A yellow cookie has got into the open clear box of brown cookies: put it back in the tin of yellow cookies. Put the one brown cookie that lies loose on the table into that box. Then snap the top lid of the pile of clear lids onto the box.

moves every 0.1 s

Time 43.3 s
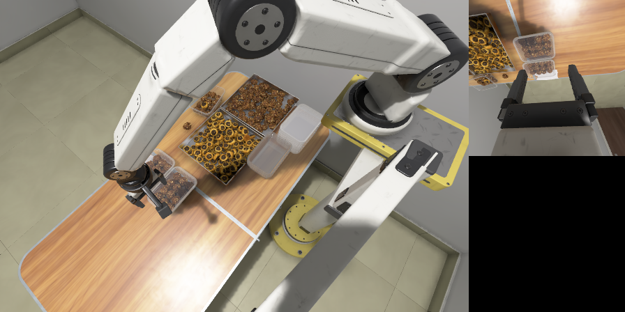C564 R447646296500600500438500422068

hold
R501502508500495500500
R503506520501487501497
R506511535502478502500
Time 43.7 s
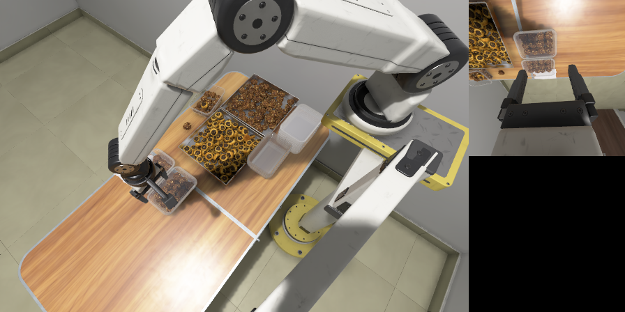C564 R447648301499600501448500415067

R508514548503469502500
R509516557503464502500
R510517559504462502497
R510518559505461501500
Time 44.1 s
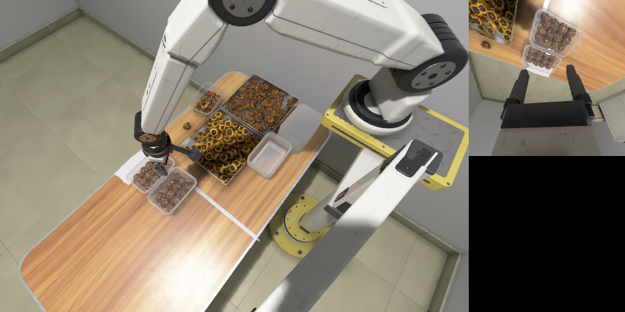C564 R451655325495600504497504400062

R510518559505461501500
R510518560505461500500
R510517560506461500496
R510517558506461500500
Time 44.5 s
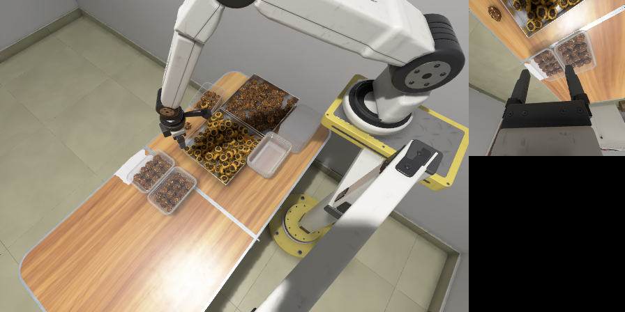C564 R455662350491599507551511415058

R509516557506462500500
R509516556507463500500
R509516555507464499500
R509516553507466499496
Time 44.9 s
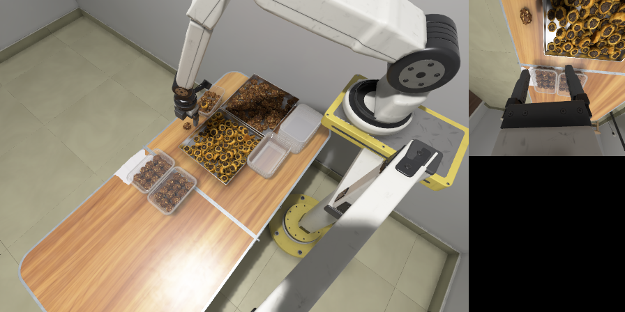C564 R459669373487599510587516454054

R508515551507468499500
R507514549507469499500
R507513547507470498500
R508513545507471498500
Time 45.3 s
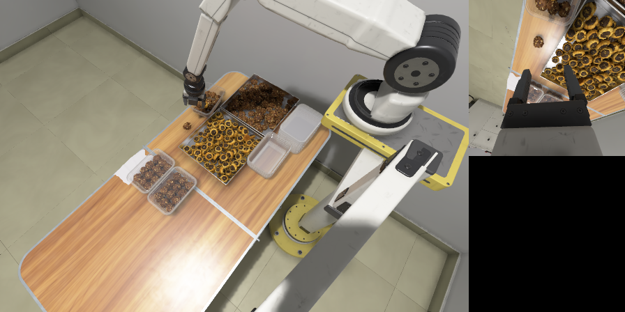C564 R462675394484598513599517497054

R507513544507471498497
R506515543507472498500
R506517542507473498500
R505522539506476499500
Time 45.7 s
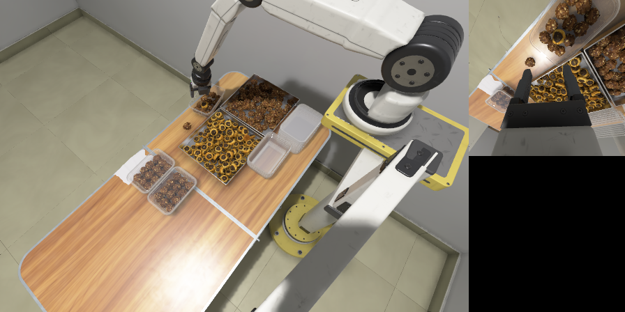C564 R465682412481597515592512537051

R502531534506481499500
R499535525505486498500
R498529514
R498519506501498500500
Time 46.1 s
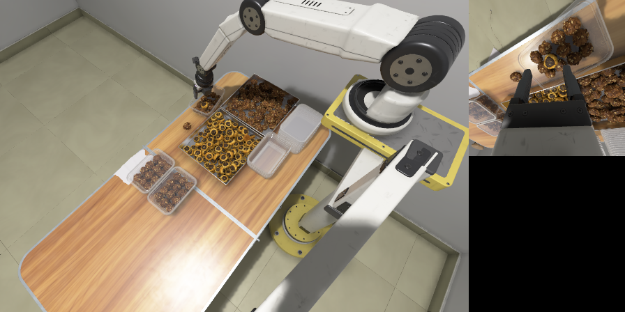C564 R465695421480596517585509552051

R498511502
R498506500
R499503500
hold
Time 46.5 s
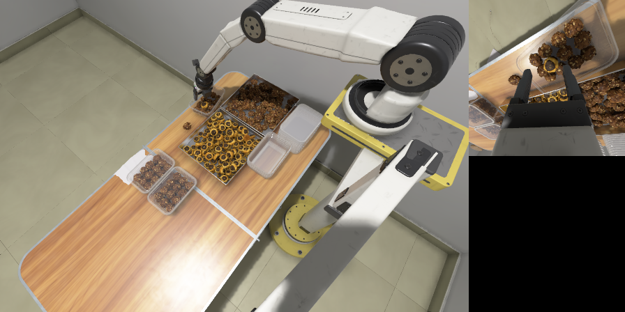C564 R464697421480596517585509552051

hold
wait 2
R501509499500500500496
R501519499
R501525499500500500496
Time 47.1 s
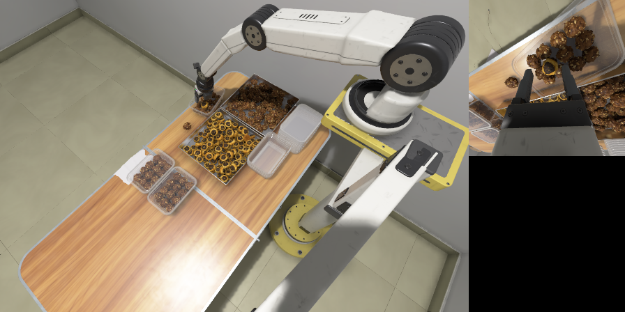C564 R465702421480596517585509552044

R500524500
R501520500
R501514500
R500508500
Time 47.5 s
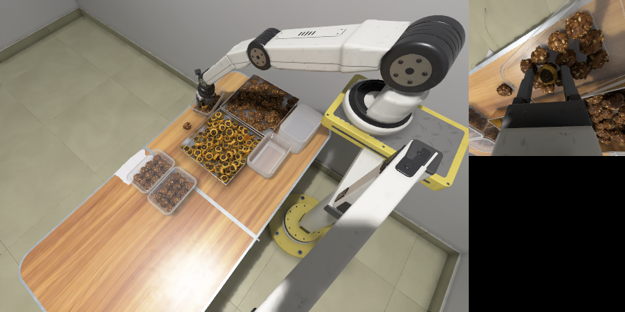C564 R465710421479596517585509552044

R500505500
hold
R500501500
hold
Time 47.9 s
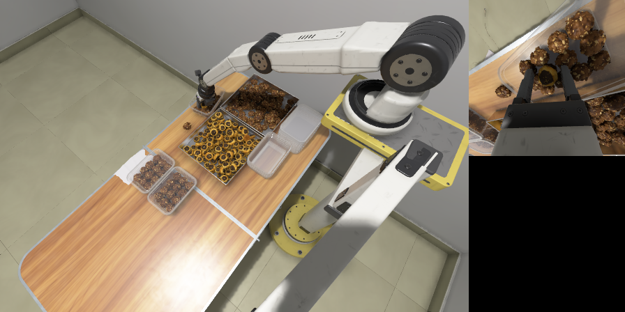C564 R465711421479596517585509552044

R500500500500500500496
hold
R500500500500500500496
hold
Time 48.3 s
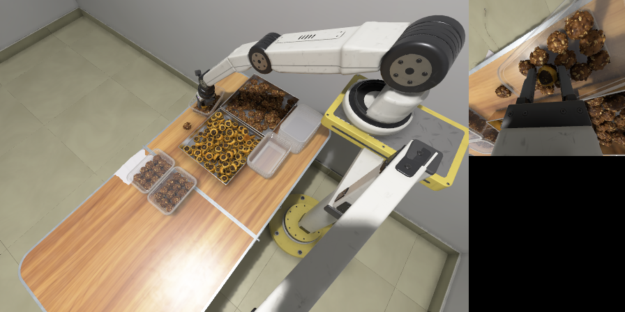C564 R465711421479596517585509552036

R500500500500500500496
hold
R500500500500500500496
hold
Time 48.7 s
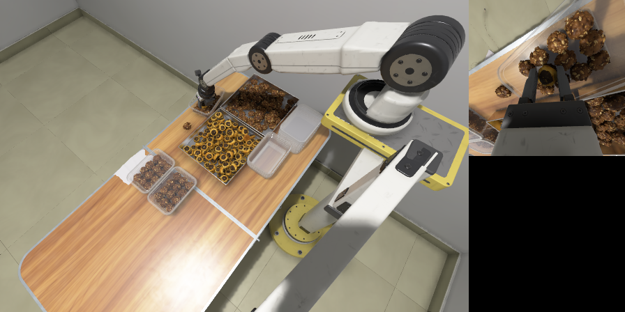C564 R465711421479596517585509552031

hold
hold
R500500500500500500496
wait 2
R500489500
R500477499
R498467492500498499500
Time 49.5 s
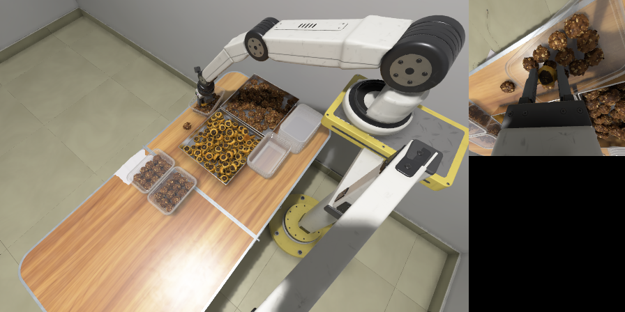C564 R465706421479596518585509552031

R498466483499496498500
R495474471499493498500
R493489456498490497500
R493499447498488497500
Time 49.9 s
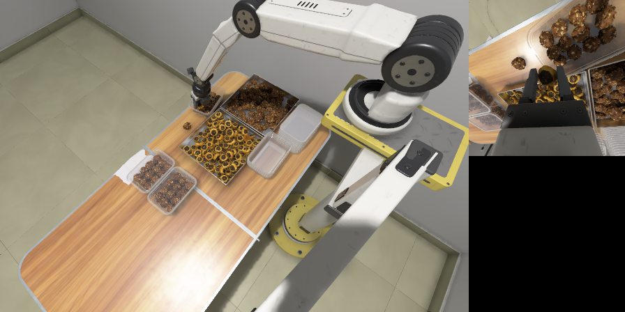C564 R463696406481597513578507562031

R492501445498487497500
R492503445498488497500
R492504446498488497500
R494514455499490497500
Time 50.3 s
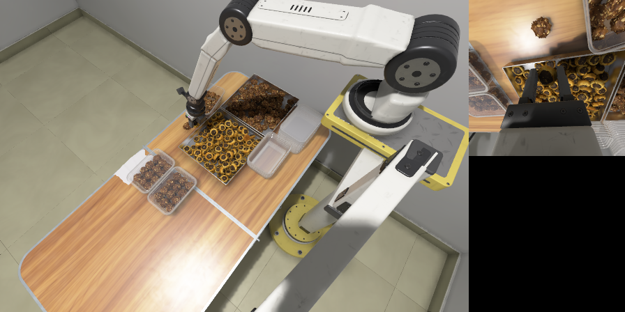C564 R460697386483598509568505573031

R496528471500493499500
R498533485
R499526495500499501500
R500516499
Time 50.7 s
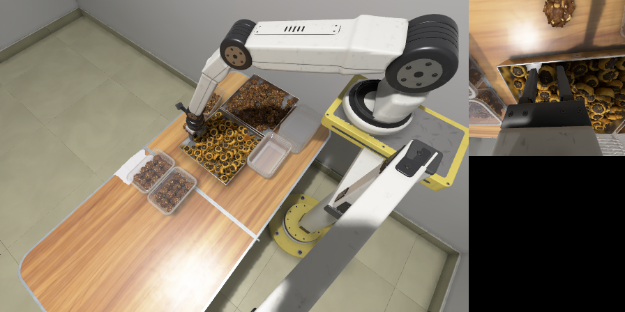C564 R459709377483598507563505578031

R500510500500500501510
R500505500500500501509
hold
hold
hold
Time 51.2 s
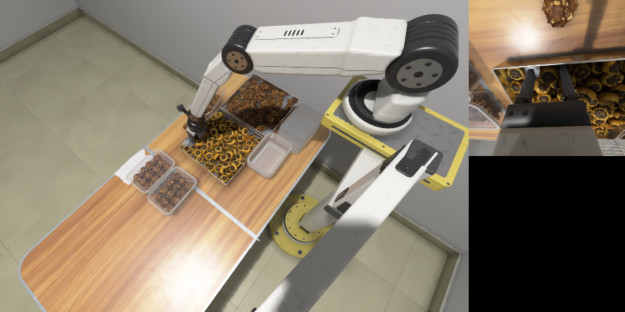C564 R459711377482598507563505578040

hold
hold
R500488500500500499500
R499476502500500499505
R493469512501500501500
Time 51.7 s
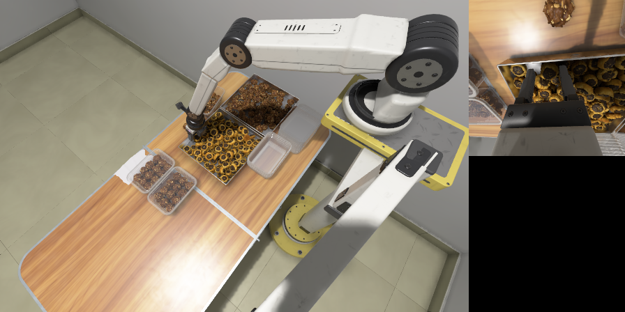C564 R458706378483598508563505578044

R488472523502500503509
R483484533503500505500
R481498536504501507500
R485508527504501506500
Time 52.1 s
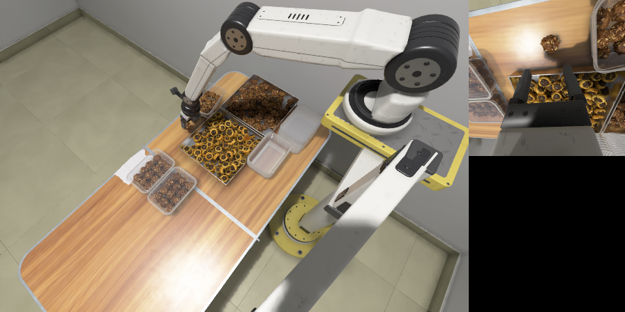C564 R452699390476596512563506577053

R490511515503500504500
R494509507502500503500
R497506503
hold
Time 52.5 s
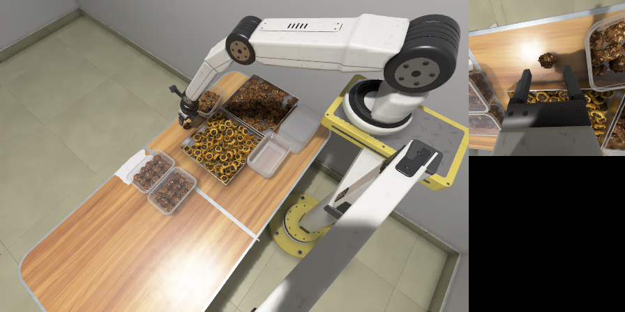C564 R449702394472595515563507578053

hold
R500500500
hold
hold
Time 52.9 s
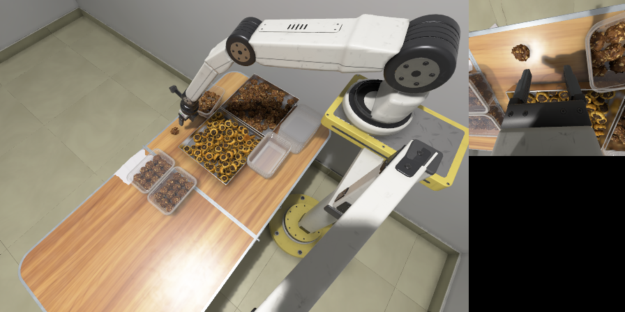C564 R449703394472595515563507578053

hold
R492501495501498502482
R484501491502497503460
R479501488502496503472
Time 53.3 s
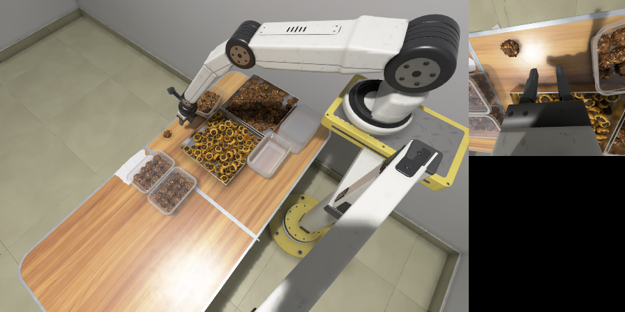C564 R446703392469594515561507579019

R479500488502496504488
R483500490501497503500
R489501493501498502495
R493501496
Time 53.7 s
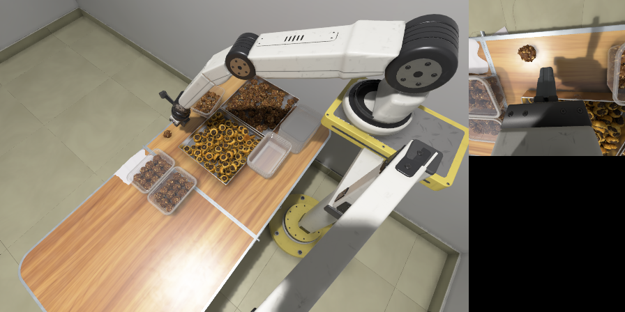C564 R439703388465592516557508582000

R495500498500499501500
hold
hold
hold
hold
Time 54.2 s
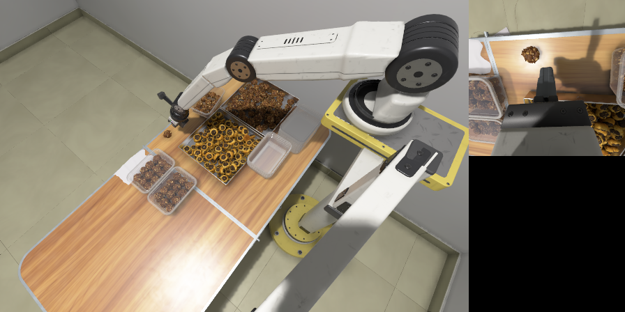C564 R437703388464592515556508582000

hold
R499500501502502501534
R498501503503504502538
R496502503504505503500
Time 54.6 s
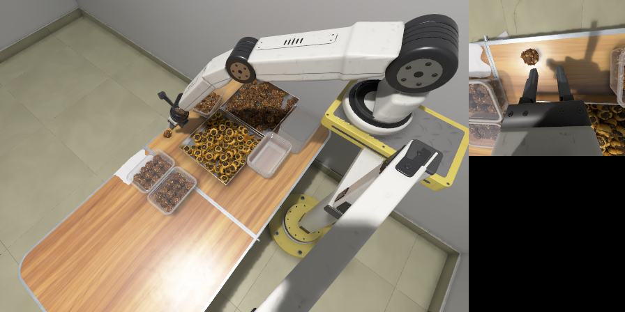C564 R437704388463591519559507580037

R495502504504505504500
R496501503504504504519
R496502503504504504500
R496503503504503505500
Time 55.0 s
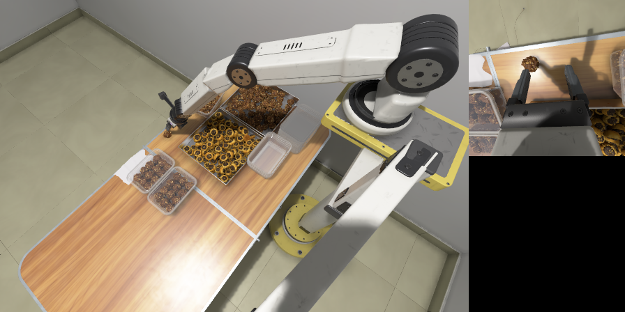C564 R435704390459587527563506577057

R496503503504503505510
R497502503504502504500
R497503502504501504500
R496503502504501505500
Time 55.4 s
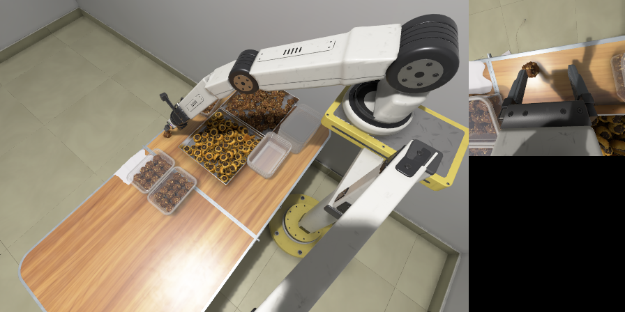C564 R434706391454583533565505576067

R496503502505501505500
R496504502505500506500
R496505501505499506500
R497505501505498506500
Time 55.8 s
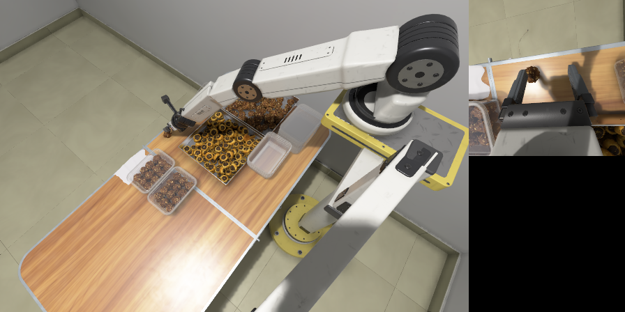C564 R432707391448576539564505577067

R497503501504498505500
R498502501503499503500
R499502501502500502500
R499501500
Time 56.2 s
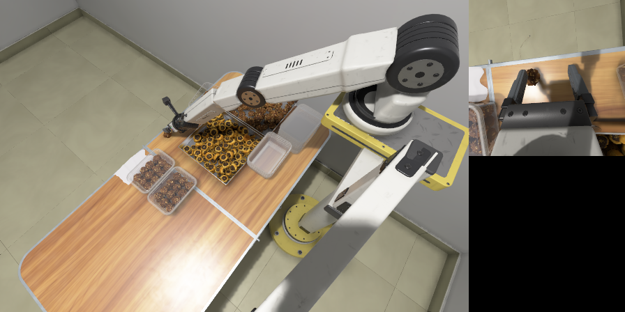C564 R431708392444572541563505578067

hold
hold
hold
R500503501501499501500
R501506501501499502500
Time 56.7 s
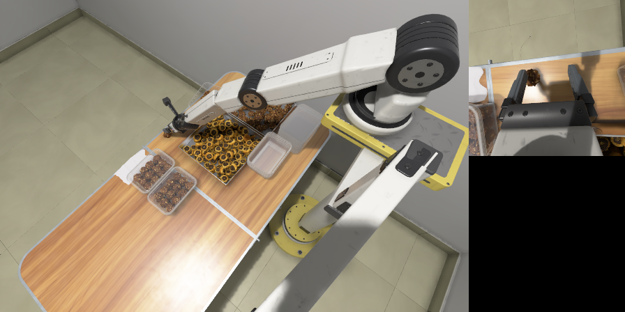C564 R431709392443571541562505578067

R503507500501499502500
R503505499
R503505499
R505506498
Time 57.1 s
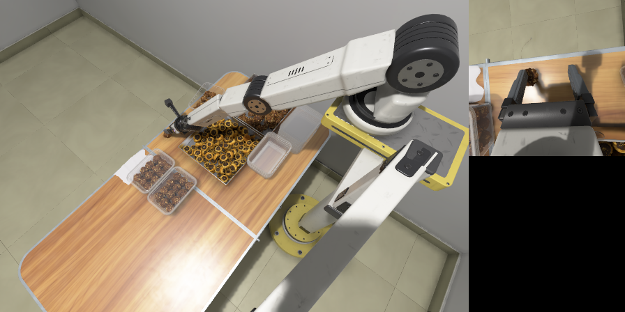C564 R432710392441569541562506579067

hold
hold
hold
R507505497498500496500
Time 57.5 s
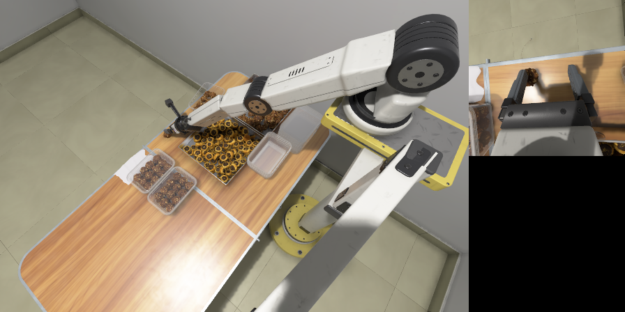C564 R432710392441569541562507578067

R510505496497501494500
R514506495495502491500
R516506494494503490500
R516505494494503490500
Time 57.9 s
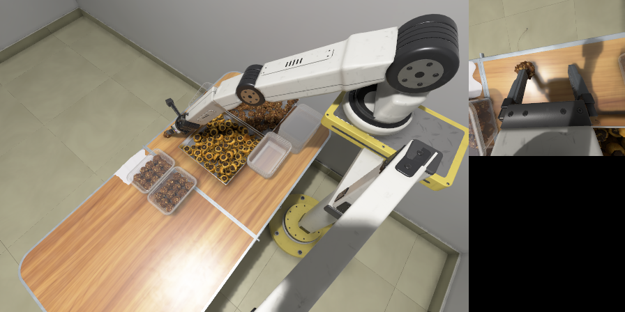C564 R435711391448577538565506576067

R514503495494502491500
R508499496495502493500
R509500496495503494500
R509500497495503494500
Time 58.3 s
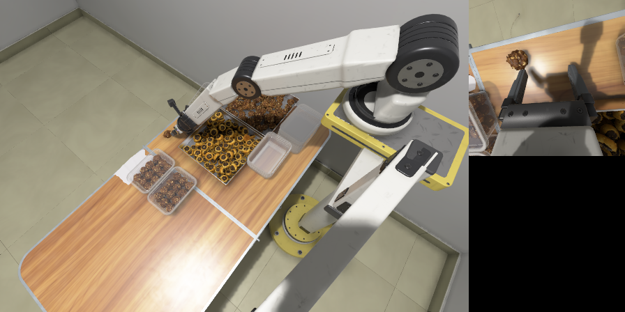C564 R440712389459585533569505573067

R507499498495503495500
R508500497495503495500
R507500497495503495500
R505496498495501495500
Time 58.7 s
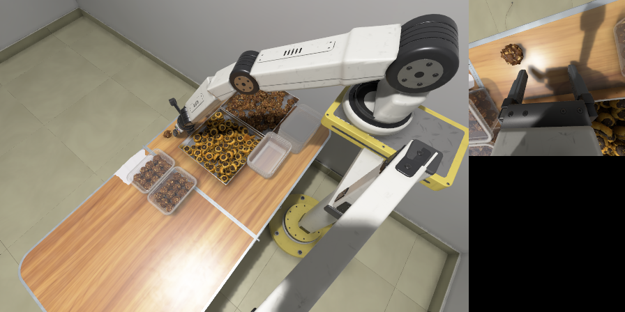C564 R443712387467590528572505569067

R502490499496498496495
R497487496497495497500
R493490491497491498493
R491492487498489499500
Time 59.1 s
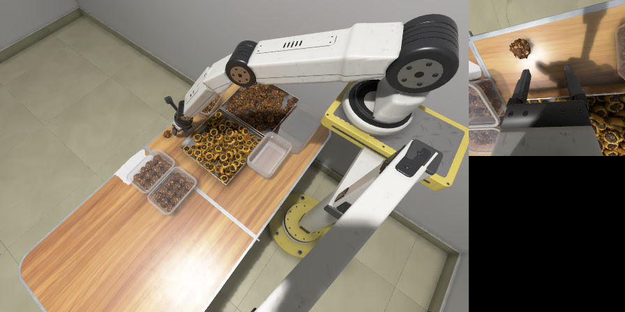C564 R442708385468593520565506576055

R490492486498488500500
R491493488498489500500
R494495491499492500497
R497497494499495500500
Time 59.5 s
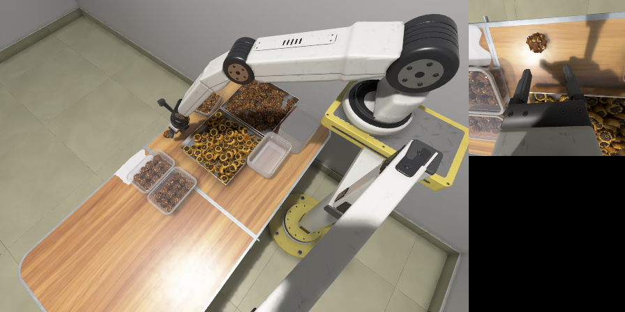C564 R439705380466593514555507583052

R498498497499497500500
R499499499500498500500
hold
hold
hold
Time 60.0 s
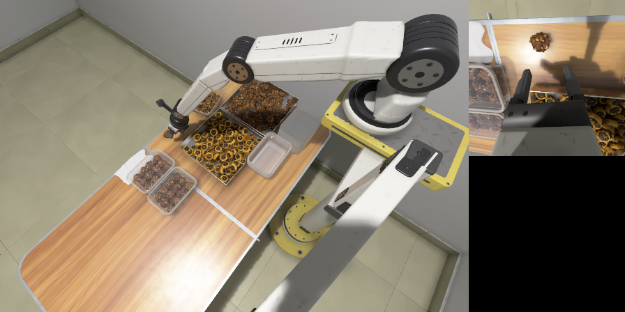C564 R438705380466593513553508585052

hold
R498499502503498499516
R495497504507495498500
R493496505511493498500
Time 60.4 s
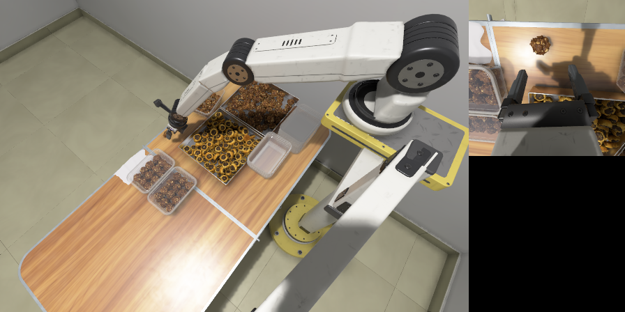C564 R437704381467593518549501587068

R493497506512493498500
R493497507513493499500
R492497507513493500500
R492497507513493501500
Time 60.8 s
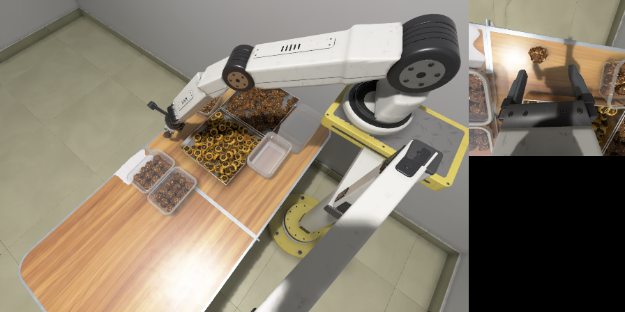C564 R434702384465588531539484590068

R492498508513493502500
R492499507513493503500
R492499506512493504500
R492499506512492505500
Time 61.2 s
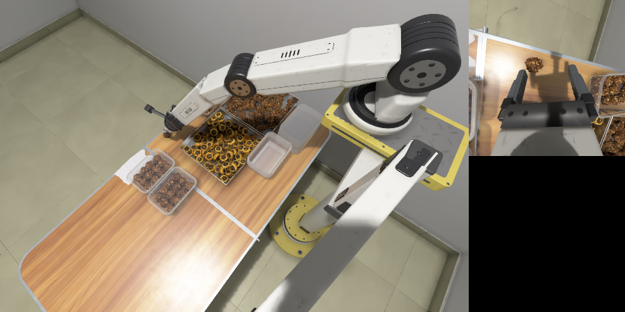C564 R430702387457580542531469590068

R492500506511492505500
R493502505510492506500
R493501505509492507500
R494501505508491507500
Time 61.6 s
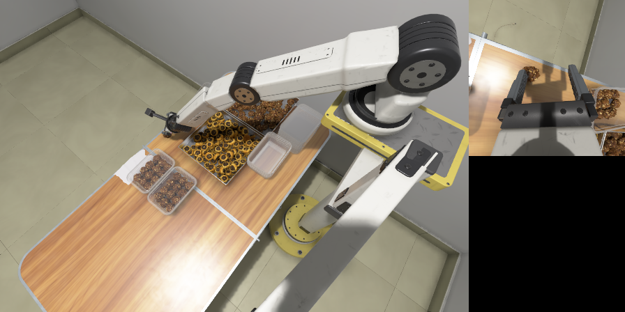C564 R428702389447570547525460588068

R494501505507491507500
R495502504506491507500
R496501502505492506500
R498503501503494505500
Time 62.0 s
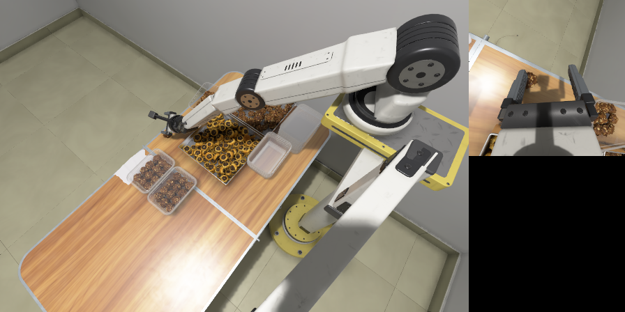C564 R426703390434560545517454587068

R499506501502496503500
R501507500501498502500
R502505499
R503504500
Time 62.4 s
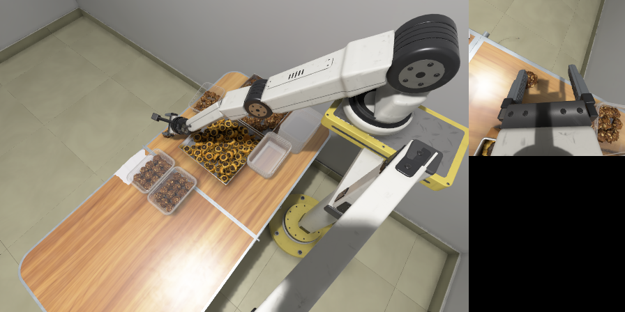C564 R426705390431557544516453587068

R504504501
R506505502500501499500
R508505503500502498500
R511505505498503497500
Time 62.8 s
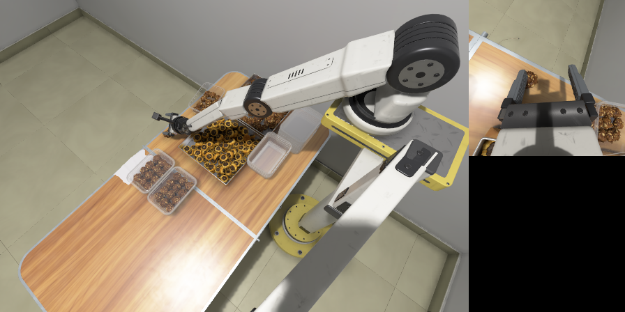C564 R427705391431558544518454587068

R512505506497504496500
R510505505498503496500
hold
R505504501
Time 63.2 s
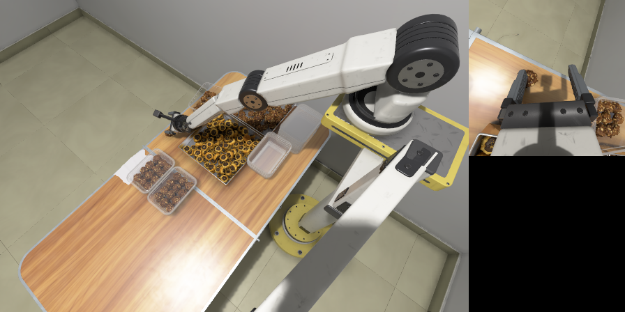C564 R429705392434561544519457588068

hold
hold
R507504502500501497500
R510504505
R513504507500501496500
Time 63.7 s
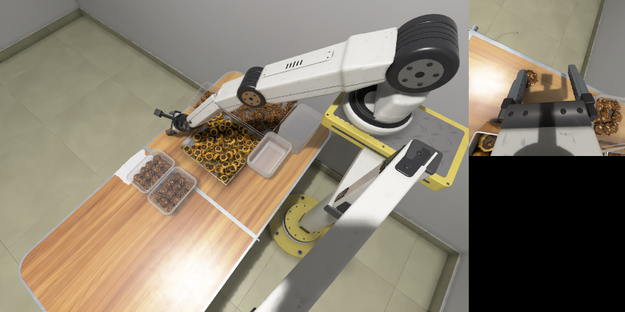C564 R430705393435562544519457588068

R514504508500502495500
R515504509500503494500
R515504510499502495500
R516504510499502495500
